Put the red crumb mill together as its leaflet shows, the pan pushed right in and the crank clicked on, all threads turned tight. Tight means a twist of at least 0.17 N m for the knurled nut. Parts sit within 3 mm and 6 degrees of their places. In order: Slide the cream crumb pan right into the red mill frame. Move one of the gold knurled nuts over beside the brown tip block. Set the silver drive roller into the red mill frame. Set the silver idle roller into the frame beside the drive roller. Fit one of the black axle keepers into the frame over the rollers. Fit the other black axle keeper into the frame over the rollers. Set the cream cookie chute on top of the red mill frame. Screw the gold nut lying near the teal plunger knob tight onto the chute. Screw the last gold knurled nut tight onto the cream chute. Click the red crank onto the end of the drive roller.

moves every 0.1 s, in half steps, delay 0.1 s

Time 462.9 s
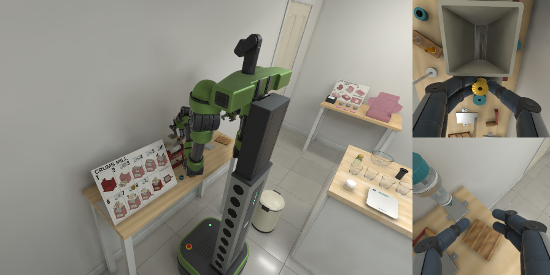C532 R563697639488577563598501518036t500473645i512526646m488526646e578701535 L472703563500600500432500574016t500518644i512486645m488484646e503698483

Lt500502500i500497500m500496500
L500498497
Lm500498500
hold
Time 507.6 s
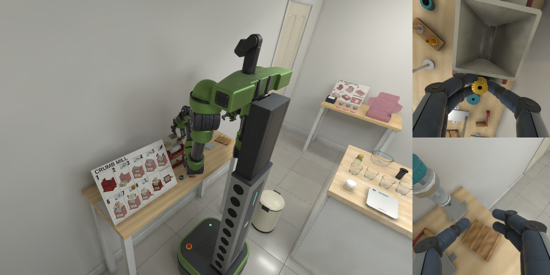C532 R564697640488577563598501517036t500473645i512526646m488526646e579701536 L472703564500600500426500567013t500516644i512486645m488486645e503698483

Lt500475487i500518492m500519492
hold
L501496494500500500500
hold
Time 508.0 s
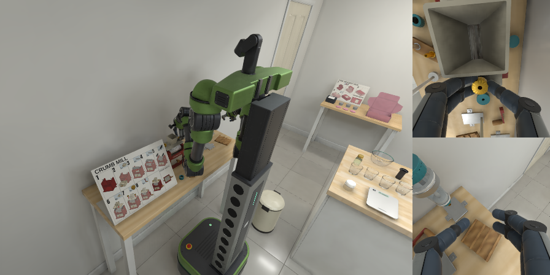C532 R564697640488577563598501517036t500473645i512526646m488526646e579701536 L472703564500600500435500576013t500516644i512486645m488486645e503698482

Lt500478489i500516493m500517493
Lt500490496i500507497m500508497
Lt500501500i500499500m500499500
Lt500502500i500498500m500498500
Lt500502500i500497500m500497500
hold
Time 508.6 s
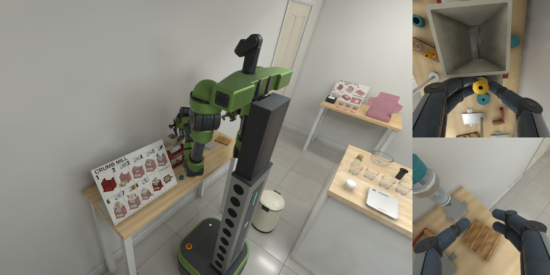C532 R564697640488577563598501517036t500473645i512526646m488526646e579701536 L473703563500600500435500576019t500519644i512484645m488484645e503698483

hold
L499500498500476500500
L500500497500442500500t500499499
L500500497500416500500
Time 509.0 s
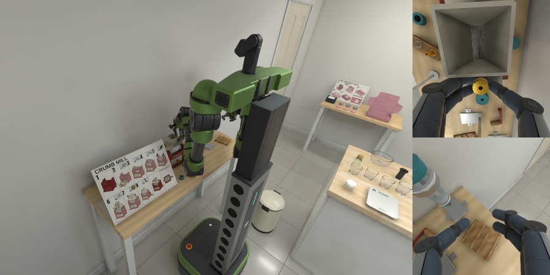C532 R564697640488577563598501517036t500473645i512526646m488526646e579701536 L472703563500600500429500570020t500520644i512483645m488482645e503698483

L502498499500406500500
L502498499500426500500
L502498499501458502500
hold
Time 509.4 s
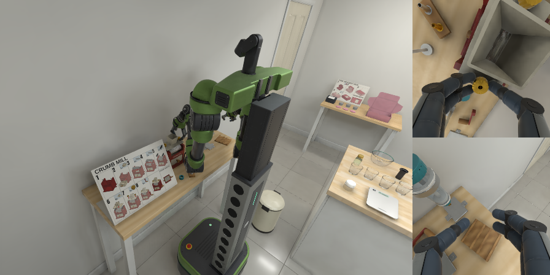C532 R564697640488577563598501517036t500473645i512526646m488526646e579701536 L472703563500600501404500526020t500519644i512483645m488482645e504697489

Lt500503502i500499501m500499501
Lt500499502i500502501m500502501
L500498497m500503501
Lt500496501i500504501
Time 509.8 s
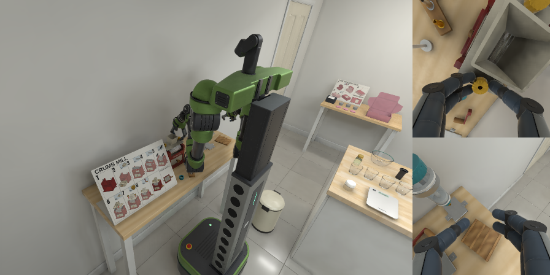C532 R564697640488577563598501517036t500473645i512526646m488526646e579701536 L472703563500600501403499525019t500519645i512483646m488482647e504697489

Lt500499500i500501500m500501500
Lt500488495i500509497m500509497
Lt500481491i500514494m500515494
L500500497500524500500t500484493i500512495m500513495
L500498497500556500500t500484493i500513495m500513495
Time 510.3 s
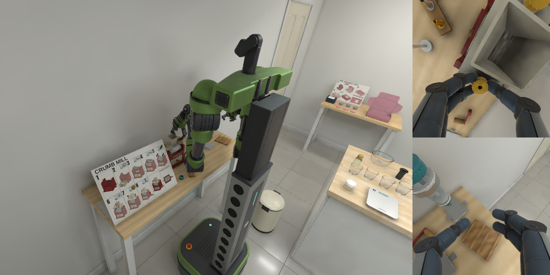C532 R564697640488577563598501517036t500473645i512526646m488526646e579701536 L472703563500600501403500526014t500516644i512486646m488485646e504697489

L500498497500584500500t500485494
L500498497500594500500m500513495
L500498497501574502500t500483493i500514495m500514495
L499498496501542502500t500481492i500515494m500516494
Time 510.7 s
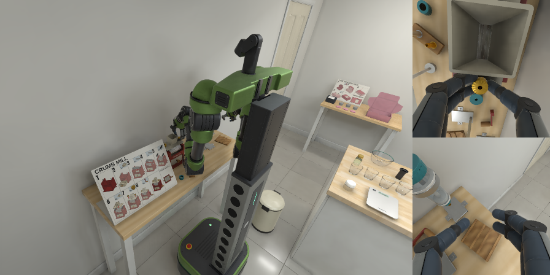C532 R564697640488577563598501517036t500473645i512526646m488526646e579701536 L472703564500600500429500571013t500516644i512486646m488485646e503698484

hold
Lt500482492i500514494m500515494
hold
Lt500484493i500512495m500513495
Lt500493497i500506498m500506498
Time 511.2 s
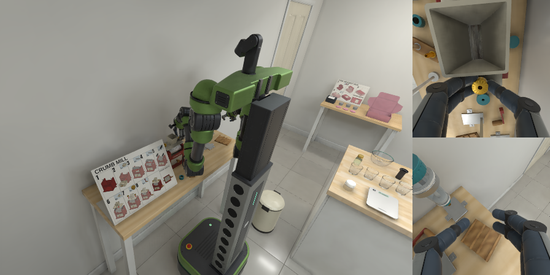C532 R564697640488577563598501517036t500473645i512526646m488526646e579701536 L472703563500600500435500576014t500516644i512486646m488485646e503698483

Lt500501500i500499500m500499500
Lt500502500i500498500m500498500
R500498497 Lt500502500i500497500m500497500
L500498497t500503500i500497500m500497500
hold
Li500498500m500498500
Lt500499500m500499500
L500498497500476500500t500501500i500497500m500498500
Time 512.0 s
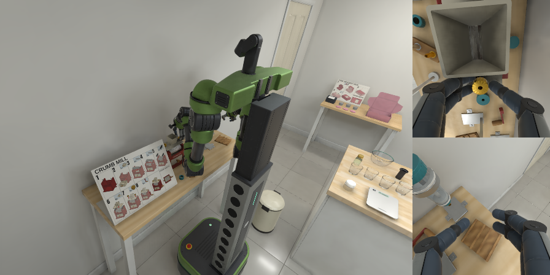C532 R564697640488577563598501518036t500473645i512526646m488526646e579701536 L472703563500600500434500575023t500521645i512482646m488480646e503698483

L500498497500444500500
L500500497500416500500t500502501
L502500499500406500500
L502498499500424500500i500499500
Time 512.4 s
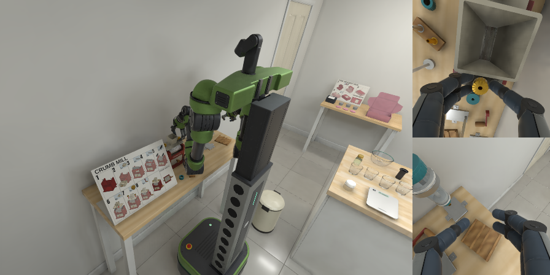C532 R564697640488577563598501517036t500473645i512526646m488526646e579701536 L472703563500600500409500542026t500522645i512479646m488479646e503697487

hold
L500498497500484500500
Lt500498500i500501500m500501500
Lt500495500i500504500m500505500
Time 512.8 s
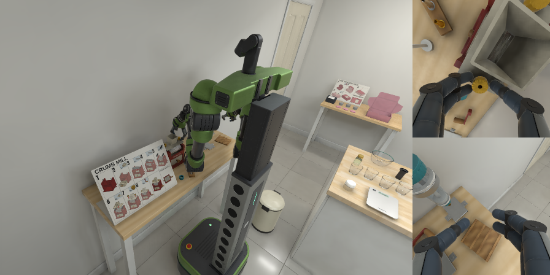C532 R564697640488577563598501517036t500473645i512526646m488526646e579701536 L472703563500600500403500524026t500522646i512479646m488479646e503697489

Lt500495500
Lt500495500i500504500m500505500
L500500497t500499500i500504500m500504500
Lt500493497i500504499m500505498
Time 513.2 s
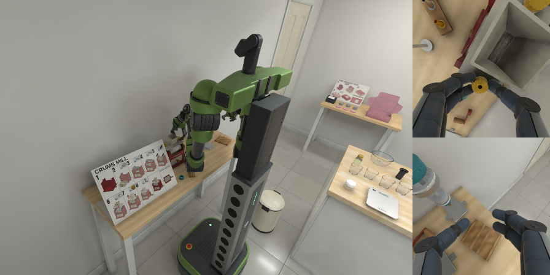C532 R564697640488577563598501517036t500473645i512526646m488526646e579701536 L472703563500600500403500524018t500518646i512483646m488483647e503697489

Lt500483492i500511496m500513495
Lt500476488i500516493m500518492
Lt500478490
L502498496500524500500t500479490
L502498496500558500500t500479490i500515494m500518493
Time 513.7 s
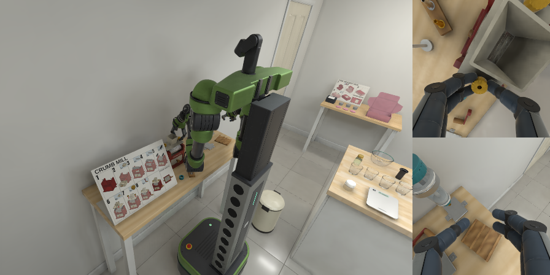C532 R564697640488577563598501517036t500473645i512526646m488526646e579701536 L472703563500600500403500524014t500515644i512485645m488484646e503697489

L502498496501584502500
L502498496501596502500i500515494
L501496494501576502500
L501496494503544500500
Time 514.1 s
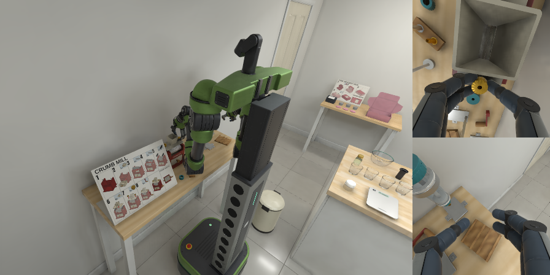C532 R564697640488577563598501517036t500473645i512526646m488526646e579701536 L472703564500600500426500567013t500515644i512486645m488485646e503698484

hold
hold
hold
Lt500481492i500513495m500515494
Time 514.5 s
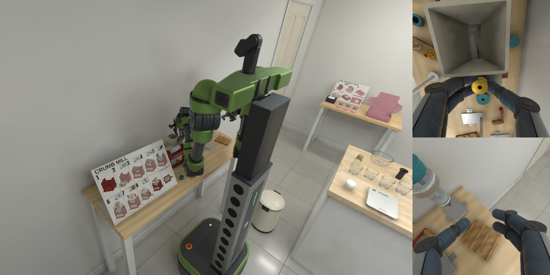C532 R564697640488577563598501517036t500473645i512526646m488526646e579701536 L472703564500600501435500576013t500515644i512486645m488485646e503698483

Lt500491497i500506498m500507498
Lt500501500i500499500m500499500
Lt500501500i500498500m500498500
L499498496t500502500i500497500m500497500
Lt500502499i500497500m500497500
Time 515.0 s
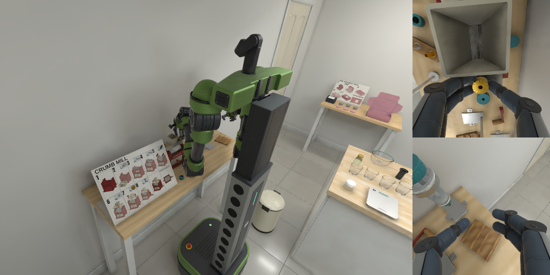C532 R564697640488577563598501517036t500473645i512526646m488526646e579701536 L473703563500600501435499576018t500518645i512484646m488483646e503698483

hold
hold
Lt500501500i500499500m500499500
L500498497500476500500t500501501i500498501m500499500
L500498497500442500500t500502501i500498501m500499500
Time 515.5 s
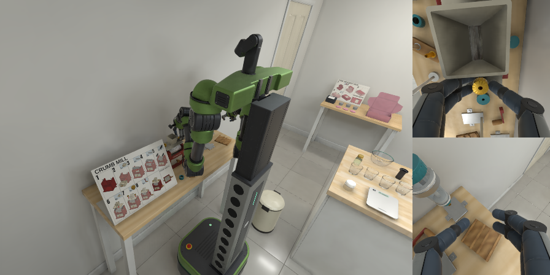C532 R564697640488577563598501518036t500473645i512526646m488526646e579701536 L472703563500600501434499575022t500520644i512481646m488480646e503698483

L502500499500416500500i500498501m500499500
L502500499500406500500i500498500m500499500
L502498499500426500500
L502498499498458501500i500499500
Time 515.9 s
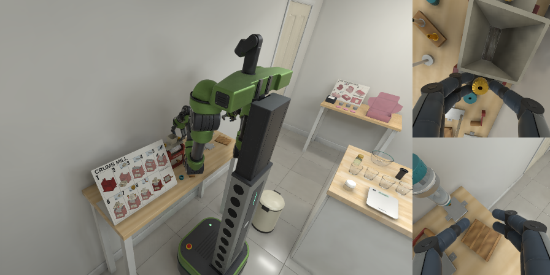C532 R564697640488577563598501517036t500473645i512526646m488526646e579701536 L472703563500600501409500542025t500522645i512480647m488479646e503697487

L500498497498484501500t500501500
Lt500499500i500501500m500501500
Lt500496500i500505500m500505500
hold
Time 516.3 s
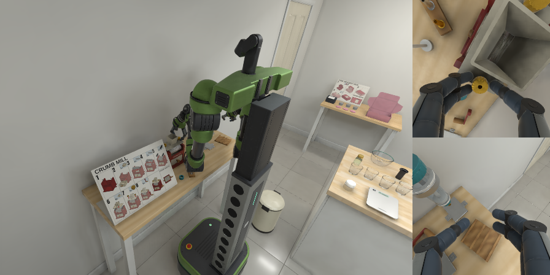C532 R564697640488577563598501517036t500473645i512526646m488526646e579701536 L472703563500600500403500524026t500522645i512479646m488479646e504697489

Lt500496500i500505500
Lt500496500i500504500m500504500
Lt500492497i500506498m500507498
Lt500480491i500515494m500516494
Lt500473485i500521490m500522490
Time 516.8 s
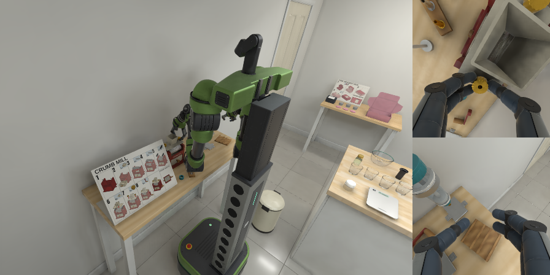C532 R564697640488577563598501517036t500473645i512526646m488526646e579701536 L472703563500600500403500525017t500517645i512484646m488483647e503697489

Lt500477488i500518492m500519491
L500498497500524500500m500520491
L502498496500558500500t500478490
L502498496500584500500
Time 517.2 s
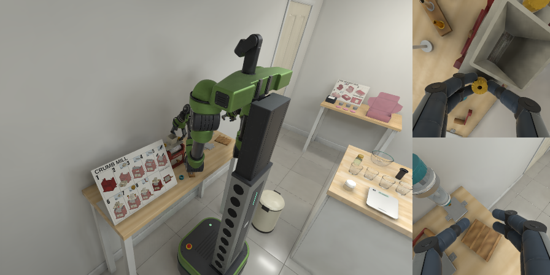C532 R564697640488577563598501518036t500473645i512526646m488526646e579701536 L472703563500600500404500528014t500516644i512485646m488484646e503697489

L502498496501594502500
L502498496503574500500
L500498497503544500500
hold
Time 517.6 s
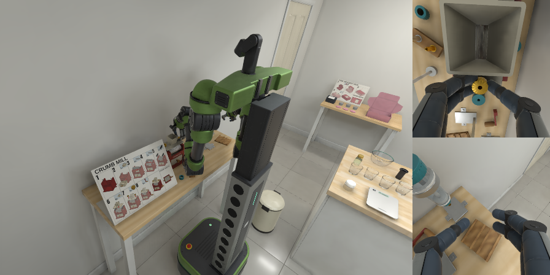C532 R564697640488577563598501517036t500473645i512526646m488526646e579701536 L472703563500600500429500571014t500516644i512486646m488484646e503698484

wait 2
Lt500480491i500515494m500518493
Lt500491497i500507498m500508498
Lt500501500i500499500m500499500
Lt500502500i500498500m500498500
Lt500503500i500497500m500497500
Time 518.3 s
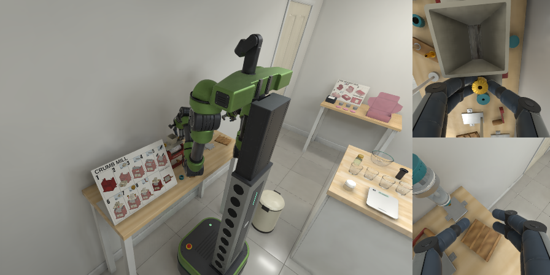C532 R564697640488577563598501517036t500473645i512526646m488526646e579701536 L472703563500600500435500576019t500519645i512484646m488482646e503698483

hold
Li500498500
Li500497500m500498500
L502498496500498500500t500501500
L502498496500476500500t500502501i500497501
L500498497500442500500m500499500
